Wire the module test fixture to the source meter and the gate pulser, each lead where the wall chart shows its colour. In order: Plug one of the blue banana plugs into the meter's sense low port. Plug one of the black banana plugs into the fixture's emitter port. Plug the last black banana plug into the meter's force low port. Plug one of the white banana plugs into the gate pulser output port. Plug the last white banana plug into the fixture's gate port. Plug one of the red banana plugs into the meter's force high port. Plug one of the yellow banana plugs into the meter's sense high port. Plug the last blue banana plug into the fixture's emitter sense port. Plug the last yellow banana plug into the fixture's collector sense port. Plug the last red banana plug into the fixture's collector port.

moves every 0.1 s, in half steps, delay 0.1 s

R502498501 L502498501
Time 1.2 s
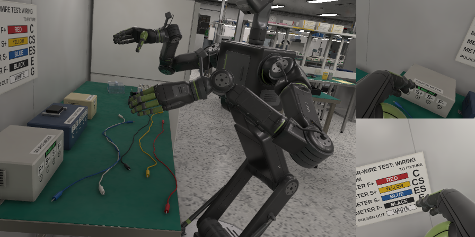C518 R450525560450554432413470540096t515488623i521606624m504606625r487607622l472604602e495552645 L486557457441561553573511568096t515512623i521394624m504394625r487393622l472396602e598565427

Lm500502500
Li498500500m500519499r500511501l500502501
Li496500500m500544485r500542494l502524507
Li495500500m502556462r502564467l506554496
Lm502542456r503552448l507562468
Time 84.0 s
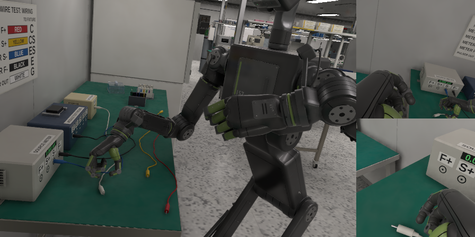C518 R460619448521588458411499455014t517526606i517567608m507544574r490540566l478539559e518600535 L528544393465558573592508538014t517473607i518433608m506456574r490460566l479461560e637550371

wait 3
R499498504
hold
R501498504
hold
hold
R496514493500498500500t500504500i500497500
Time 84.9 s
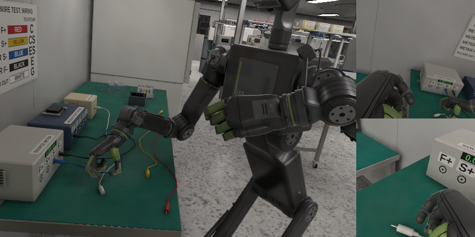C518 R460619448521588458411499455014t517526606i517567608m507544574r490540566l478539559e518600536 L528544393465558573592508538014t517473607i518433608m506456574r490460566l479461560e637550371

R492528485501498498500t500503499i500496498
R492532485501498498500t500504500i500497500
R495530490t501503499i501496498r500500499l501500499
R497526495t500501501i500500501r501500500l501500500
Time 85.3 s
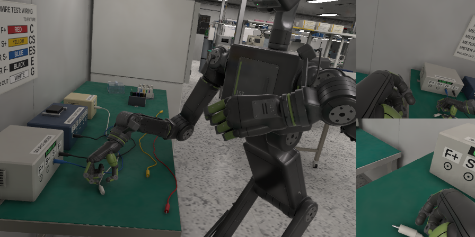C518 R459625445522588459411501454009t517529606i518564607m507544574r490540566l478539559e517600533 L528544393465558573592508538014t517473607i518433608m506456574r490460566l479461560e637550371

R500518500t500502499i500497499r500500499l500500499
R501510502t500498501i500501501r500500501l500500501
Rt500499500
Rt500499501
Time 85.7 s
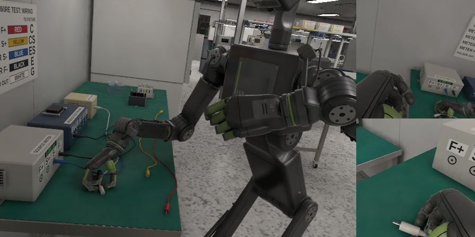C518 R458629444522588459411500454007t518531605i518562607m507544574r490540565l478539559e518600533 L528543393465558573592508538014t517473607i518433608m506456574r490460566l479461560e637549371

Ri499502501
Rt500504501i500496501
R501502502
Ri501495500
R501504502t500503500i501495500
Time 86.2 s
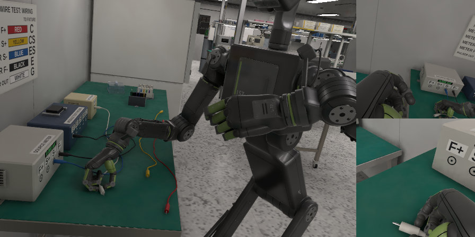C518 R458629444522588458411500454003t518534607i518560608m507544574r490540566l479539560e518600533 L528544393465558573592508538014t517473607i518433608m506456574r490460566l479461560e636550371

Rt499498500i500499500
Rt499502498i500496498r500500499l500500499
Rt500506496i501493496m500500497r500500497l501500497
Rt501509496i502491495
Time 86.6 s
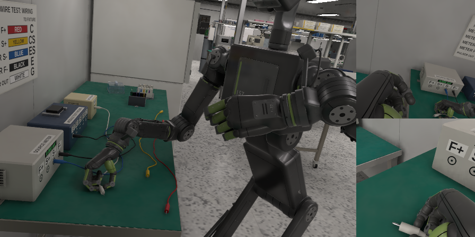C518 R458629444522588458411500454002t518533606i518558608m507544574r490540566l478539559e518600533 L528544393465558574592508538014t517473607i518433608m506456574r490460566l479461560e636550371

Rm500500497r500500497
Ri501492496m500500497r500500497l501500497
Rt500508497m500500497
R503498503i501491496m500500497r500500497
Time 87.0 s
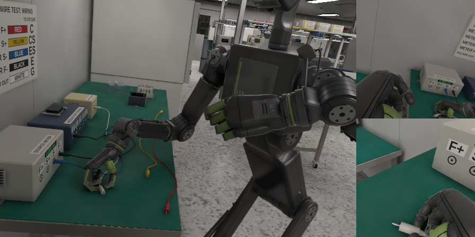C518 R458629444522588458411500454000t518535605i519557607m507544570r490540562l479539556e518600533 L528544393465558573592508538014t517473607i518433608m506456574r490460566l479461560e636550371

R503484505497510495500m500500497r500500497l500500498
R500466508495522490500e504502501
R496458520493528488500t500506497i501493497m500500497r500501497l500501498e499500512
R494464534493530488500t500504498i501496498m500500497l500501498e506502516
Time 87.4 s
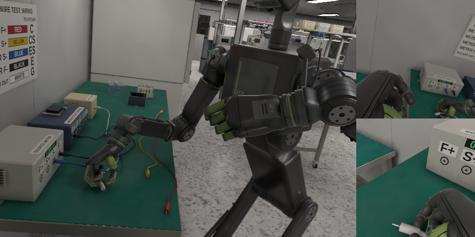C518 R458624445521586454407503463000t518535606i519557608m507544566r490540559l479539553e519601533 L528544393465558574592508538014t517473607i518433608m506456574r490460566l479461560e637550371

R490474549492532485500m500501498
R487482559492532485500i501495498r499501499l500501499
R485488566492532485500r499502499
R486492569492532485500
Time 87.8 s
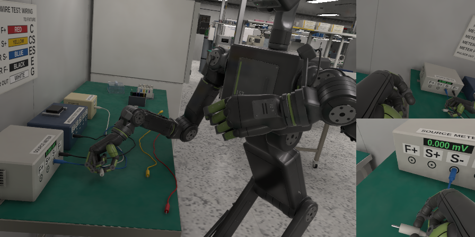C518 R455619455518581444402512486001t517535606i519557608m507545564r490541557l479540552e522602537 L528544393465558573592508538014t517473607i518433608m506456574r490460566l479461560e637550371

R486492571494532486500
R486492571494530486500
R486492569493530488500
R486492569493532488500
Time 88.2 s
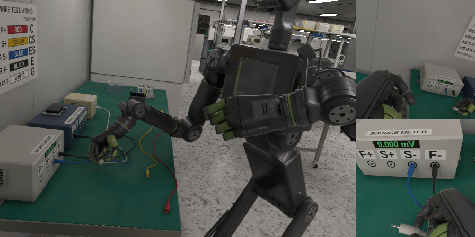C518 R452617470512576436403522509001t517534606i519557608m507545564r490542557l478541551e527603541 L528544393465558574592508538014t517473607i518433608m506456574r490460566l479461560e637550371

R488492569492532485500
R486492569492532485500
R486492569492532485500
R486492569494532486500
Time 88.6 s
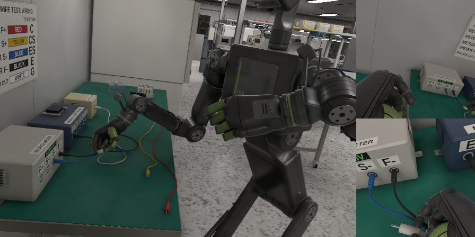C518 R448616485503571430411533531001t517534606i519557608m507545564r490542557l478541551e531604544 L528544393465558574592508538014t517473607i518433608m506456574r490460566l479461560e636550371

R488492569494532486500
R489492568493530488500
R487492567491530487500
R486490569492532485500
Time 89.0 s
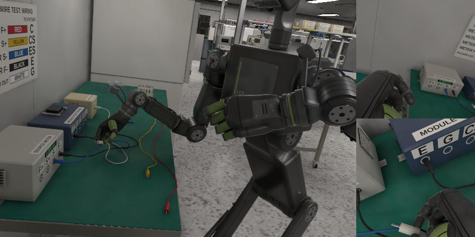C518 R445614499492568427424544548001t517534606i519557608m507545564r490542557l478541551e533604545 L528544393465558574592508538014t517473607i518433608m506456574r490460566l479461560e636550371

R486490569494532486500
R487490567493532488500
R485490564491532487500
R486492563492530485500
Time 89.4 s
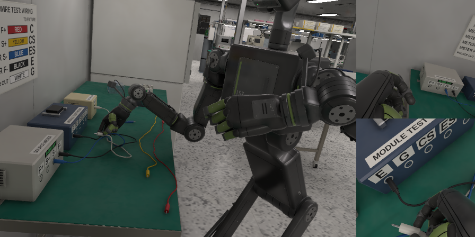C518 R441612514481564426443554562001t517534606i519557608m507545564r490542557l478541551e532604545 L528544393465558573592508538014t517473607i518433608m506456574r490460566l479461560e636550371

R483496558494530486500e478494504
R480502548494532486500e475494499
R473506534494532486500e472494488
R469510520492532485500e468492480
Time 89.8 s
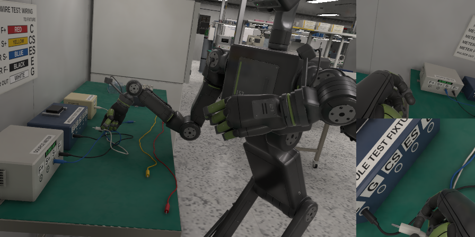C518 R437612525470563428466563570001t517534606i519557608m507545564r490542557l478541551e528603545 L528544393465558573592508538014t517473607i518433608m506456574r490460566l479461560e636550371

R464516508492532485500
R464520502493530488500
R467518499495526488500
R473514499496520491500
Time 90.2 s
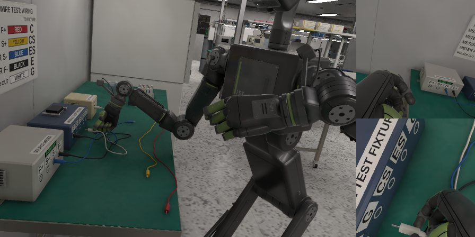C518 R429615527460563433489569571001t517534606i519557608m507545564r490542557l478541551e521601540 L528544393465558573592508538014t517473607i518433608m506456574r490460566l479461560e636550371

R486508498497512495500
hold
hold
hold
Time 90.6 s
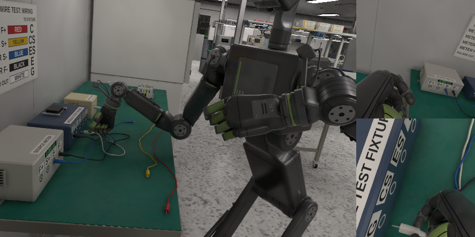C518 R426617527457563435497571571001t517534606i519557608m507545564r490542557l478541551e517600537 L528544393465558573592508538014t517473607i518433608m506456574r490460566l479461560e637549371

R494496500499506496500
R486496498500510492500
R484496497502508494500
R484496497
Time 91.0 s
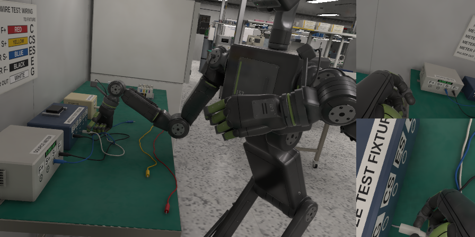C518 R424617526457565437503571571001t517534606i519557608m507545564r490542557l478541551e515599535 L528544393465558573592508538014t517473607i518433608m506456574r490460566l479461560e636550371

R485498502
R487498502
R493498502
hold
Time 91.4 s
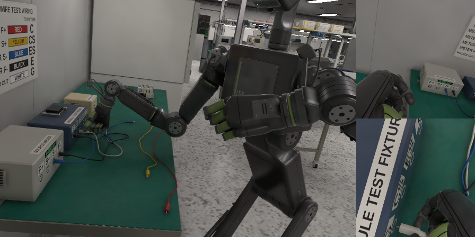C518 R420617526456565438503570571001t517535606i519557608m507545564r490542557l478541551e512597535 L528543393465558573592508538014t517473607i518433608m506456574r490460566l479461560e637549371

hold
hold
Rt501506498i501494497l500501500
R496500501t501509496i501491495
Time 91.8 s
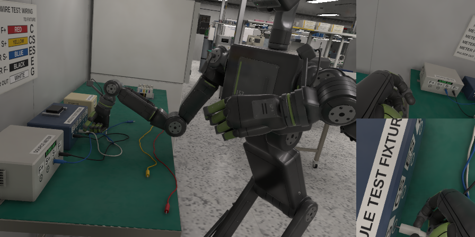C518 R420617526456565438503570571001t517535606i519557608m507545564r490542557l478541551e511597535 L528544393465558573592508538014t517473607i518433608m506456574r490460566l479461560e636550371

R494498500
R492496500i502491495m500500499
R490496499t502510496i502490495
R487496500t502512495i502489494
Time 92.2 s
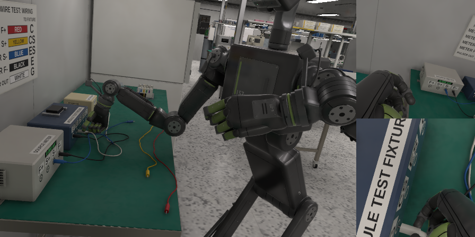C518 R419617526456565438504570571001t517535606i518557608m507545563r490543557l478542551e510597535 L528544393465558573592508538014t517473607i518433608m506456574r490460566l479461560e636550371

R484494499t503513493i503487492
R484494497t503515492i503485491r500501499
R488494499t504516491i504484490
Rt504518490i504482488
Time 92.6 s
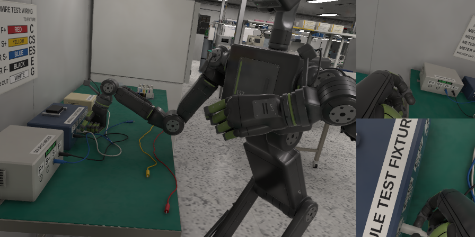C518 R418616526457565438504570571000t516536606i518557608m507545563r490543556l478542551e509595534 L528543393465558573592508538014t517473607i518433608m506456574r490460566l479461560e636550371

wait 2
R494496500
R498498501
R501500502
R504500501
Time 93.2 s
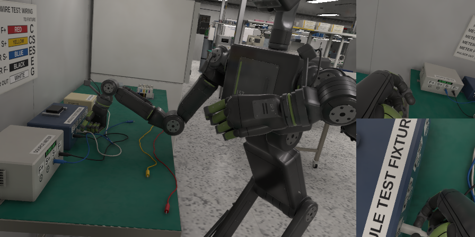C518 R418616526456565438503570571000t516536606i518557608m507545563r490543556l478542551e509596534 L528543393465558573592508538014t517473607i518433608m506456574r490460566l479461560e636550371

R504500501
Rt503516491i504484490l500500499
Rt502512494i502488493m500501499r500500499
Rt502508496i502491495
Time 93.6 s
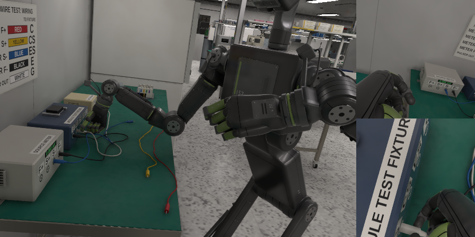C518 R418617526456565438503570571000t517536606i518557608m507545563r490543556l478542551e510596534 L528544393465558573592508538014t517473607i518433608m506456574r490460566l479461560e636550371

hold
Rt501510495i498489493
R499498502t501505497i500494497
R498500501t501500500i503499500
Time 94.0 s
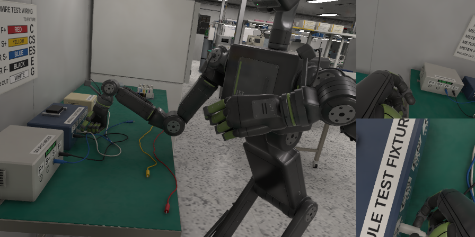C518 R418617526456565438503570571001t517535606i519557608m507546562r490543555l478542550e510596534 L528544393465558573592508538014t517473607i518433608m506456574r490460566l479461560e637550371

R498498501t501498500i503502501
R499496504t501496500i503505500
R502494507t500493501i500510500m500499503r500499502l500499501
R510492509t500493501i499508499m500499506r500499504l500499503
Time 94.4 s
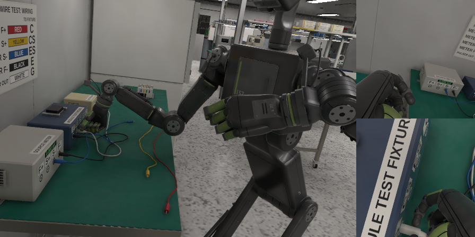C518 R418617526456565438503570571004t518533606i522559609m507546562r490543555l478542550e509596534 L528544393465558573592508538014t517473607i518433608m506456574r490460566l479461560e636550371

R511488512t500497500i497505499r500498507l501498506
R511488512t500500499i498500499m499500506r500500505l501499504
R508490509i497499500m499500506r500499502
Ri498499500m500499505r500500502l500500502
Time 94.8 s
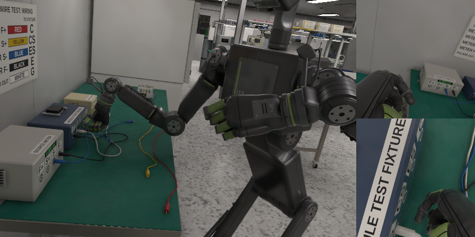C518 R420615528456565438503570571013t518528606i520566608m506544569r490542562l478540555e510596535 L528543393465558573592508538014t517473607i518433608m506456574r490460566l479461560e637549371

Ri498500500m500499504
R499498502r500500502
Rr500500502l501500502
R508486507t499498501i499502500
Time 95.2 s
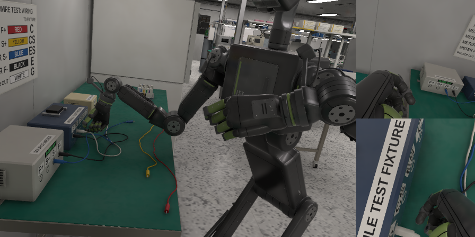C518 R420614528456565438503570571012t518528606i518566608m506543574r490541563l478540557e510596536 L528544393465558573592508538014t517473607i518433608m506456574r490460566l479461560e637549371

R525468514503500503500r500500502
R545454511511498505500i500501500r500499501l500500501
R566448496518496509500r500499501
R575456472519488512500l500499501e547522510
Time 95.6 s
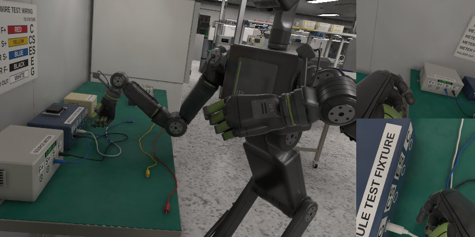C518 R427607530455567441501566575014t517526607i517568608m506543574r490541565l478540559e513598537 L528543393465558573592508538014t517473607i518433608m506456574r490460566l479461560e637549371

R578474446519480514500e557524512
R574490430515472513500e556518529
R570502423511468512500e554514528
R567506421511466512500e548512520
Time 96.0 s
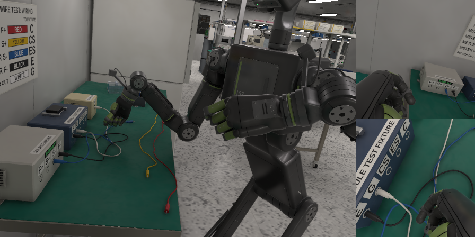C518 R443602518457570443482555582015t517526607i517568608m506543574r490540566l478539560e524602540 L528544393465558574592508538014t517473607i518433608m506456574r490460566l479461560e636550371

R568508418511466512500e539508524
R567508420512466510500e529502529
R567508421512466510500e524500519
R565506421511466512500e524502505
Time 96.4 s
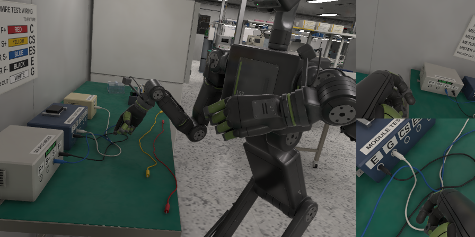C518 R458605499466573440457545579015t517526607i517568608m506543574r490540566l478539560e533604546 L528543393465558574592508538014t517473607i518433608m506456574r490460566l479461560e636550371

R565506419509466511500e520504497
R567506420510466509500e513504491
R567506420512466510500e510504486
R565506419511466512500e506504481
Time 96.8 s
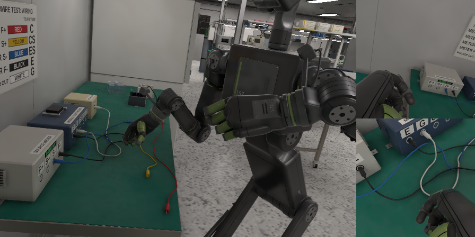C518 R474606481476576439435534568015t517526607i517568608m506543574r490540566l478539560e537605546 L528544393465558573592508538014t517473607i518433608m506456574r490460566l479461560e636550371

R565508419511466512500e502504478
R565508419511466512500e500504473
R565506419510466509500e499502466
R565506419510466509500e499502462
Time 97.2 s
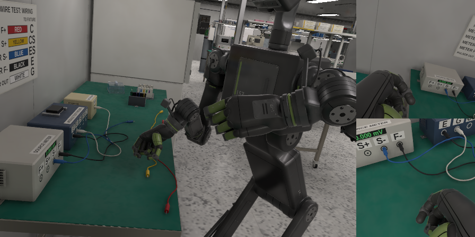C518 R488608463484579441417522552015t517526607i517568608m506543574r490540566l478539560e538606540 L528544393465558573592508538014t517473607i518433608m506456574r490460566l479461560e636550371

R565506419511466512500e498500458
R564508425511468512500e497500460
R558512429510468509500e496498463
R548520441510466509500
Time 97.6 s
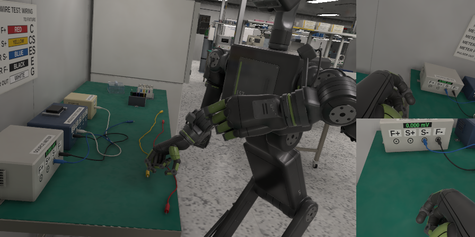C518 R503611445492583446405511531015t517526607i517568608m506543574r490540566l478539560e537606531 L528544393465558573592508538014t517473607i518433608m506456574r490460566l479461560e636550371

R539528453510466509500
R528532467510470509500
R519530476508474509500
R512520487505482506500
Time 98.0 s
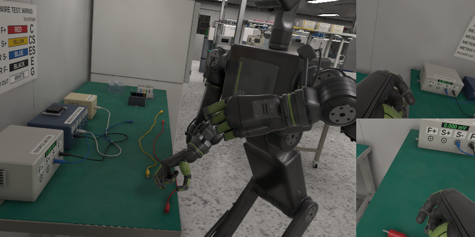C518 R511617436498587451400502508015t517526607i517567608m506543574r490540566l478539560e536605528 L528544393465558573592508538014t517473607i518433608m506456574r490460566l479461560e636550371

R506508495
hold
hold
hold
R493512494500504500500t500502499i500498499
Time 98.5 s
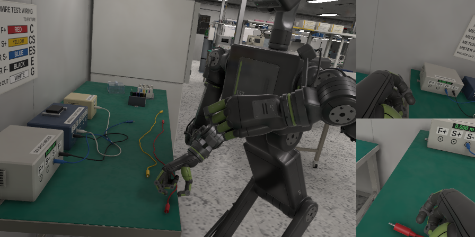C518 R512620434499588453400500502015t517526607i517567608m506543574r490540566l478539560e535605528 L528544393465558573592508538014t517473607i518433608m506456574r490460566l479461560e636550371

R487526486500510500500t501507497i501494497m500500498r500500498l501501498
R486530483499510502500t500503499i500498499m500501500r500499500l501500500e499498483
R489530488501508502500t501506498i501494498m500500498r500500498l501501498
R493526496500504500500t500500501i500500501m500500501r500500501l500500501
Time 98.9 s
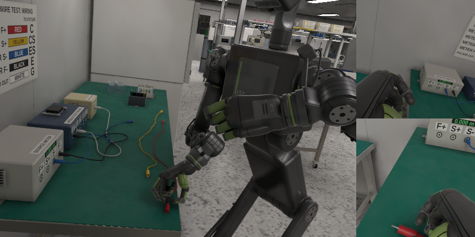C518 R510625431496588453400499508009t517530605i518564606m506544573r490540565l479539559e535605526 L528544393465558573592508538014t517473607i518433608m506456574r490460566l479461560e636550371

R498518499t500501500i500497500r500501500l500501500
R501510504t500497501i500502501r500500501l500500501
Rt500499501i500501501r500500501
hold
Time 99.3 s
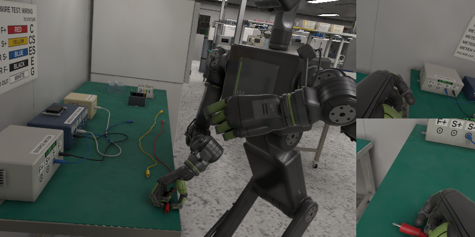C518 R509629431495588453400500509007t518531605i518562606m506543574r490540565l479540559e535605525 L528544393465558573592508538014t517473607i518433608m506456574r490460566l479461560e636550371

R501502502t499499502i499502502
Rt499498502
hold
Rt499503501i500496501
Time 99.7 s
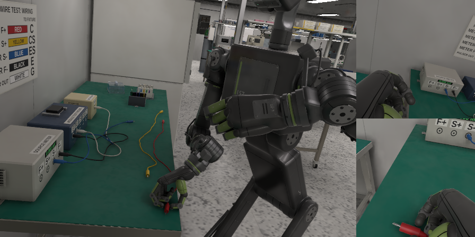C518 R509628431495588453400500509006t518532606i518563607m506543574r490540566l479539559e535605525 L528544393465558573592508538014t517473607i518433608m506456574r490460566l479461560e636550371

hold
R501506502t500504500i501495500
Ri501494500
Ri501495500
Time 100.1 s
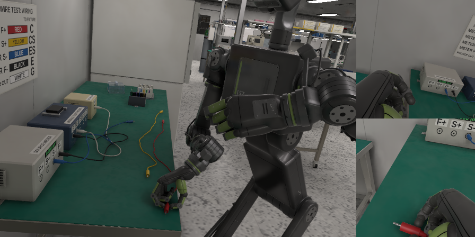C518 R509628431495588453400500509003t518533607i518560608m506543574r490540566l479539559e535605525 L528543393465558573592508538014t517473607i518433608m506456574r490460566l479461560e636550371

Rt500499499i500499499
Rt500503498i500497498m500500499r500500499l500500499
R499506502t500507496i501494496m500500497r500500497l500500497
Rt500509496i501492496
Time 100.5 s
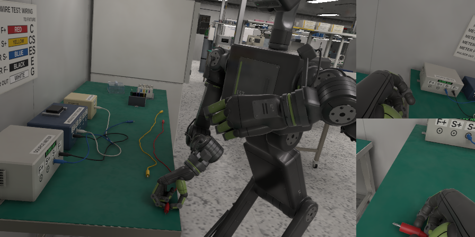C518 R509628430495588453400500509002t518534606i519558607m506543573r490540566l479539559e535605525 L528544393465558573592508538014t517473607i518433608m506456574r490460566l479461560e636550371

Rm500500497r500500497l501501497
Ri501492497m500500497r500500497l501501498
R503498505501502498500t501508497m500500497l501501498
R501480504495510494500m500500497r500500497l500500498
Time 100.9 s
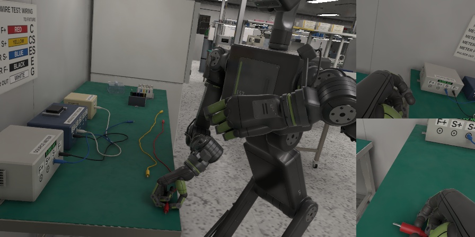C518 R509628430495588453400500509000t518535605i519557607m506544569r490540562l479540555e535605525 L528544393465558573592508538014t517473607i518433608m506456574r490460566l479461560e636550371

R494460505489518488500
R477456506484524485500t500505498i501495498m500500497r500501497l500500498
R461464505484528485500t500503499i500497499m500500497l500501498
R448476506484528485500r500501498e495498482
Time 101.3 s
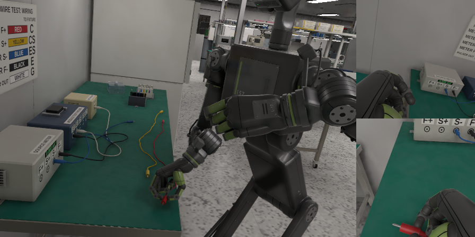C518 R506621431496584446403510523001t518535606i518557608m506544566r490541559l479540553e538605523 L528544393465558573592508538014t517473607i518433608m506456574r490460566l479461560e636550371

R440482506482528484500m500501498r500501499e484496485
R436488506484528483500i501496498e465492490
R436488506484526483500e449488496
R436490506484526485500r499501499e442486500
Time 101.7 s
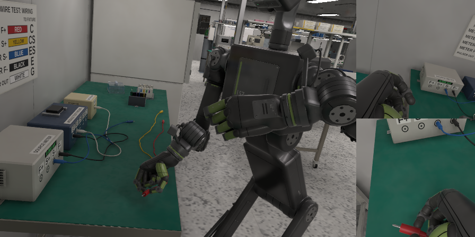C518 R492618431493577437412526541002t517534606i518557608m506545564r490542557l478541552e534604520 L528544393465558573592508538014t517473607i518433608m506456574r490460566l479461560e636550371

R436488506484528485500e440484499
R438488507484528485500e442480500
R438488507482528484500e443478502
R438488507482526482500e452480499
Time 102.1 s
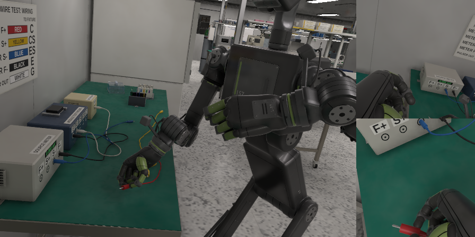C518 R478616432488570430426541554002t517534606i519557608m506545564r490542557l478541552e522600520 L528544393465558573592508538014t517473607i518433608m506456574r490460566l479461560e636550371

R436488506484526483500e472486488
R436488504484528485500e487490482
R438488505484528485500
R438488505484526485500
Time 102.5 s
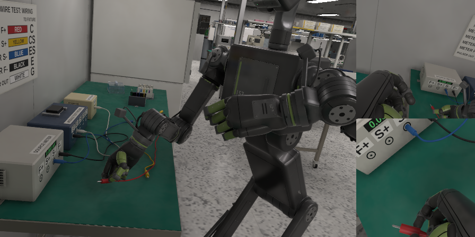C518 R463613432480562424445557561002t517534606i519557608m506545564r490542557l478541552e515597518 L528544393465558573592508538014t517473607i518433608m506456574r490460566l479461560e636550371

R438488505482526482500
R438490505482528482500
R440494506484528485500
R441500504484528485500
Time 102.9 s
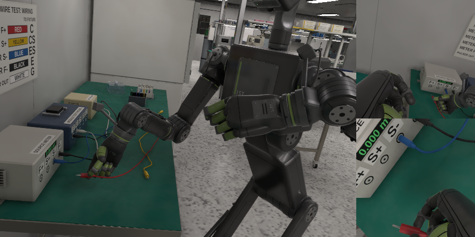C518 R451612433473556422463569562002t517534606i519557608m506545564r490542557l478541552e512594513 L528544393465558573592508538014t517473607i518433608m506456574r490460566l479461560e637549371

R443508502484528485500
R448516501484526485500e483482480
R454520499486524485500t501505498i501495497e482482482
R460520501487522488500i501495498
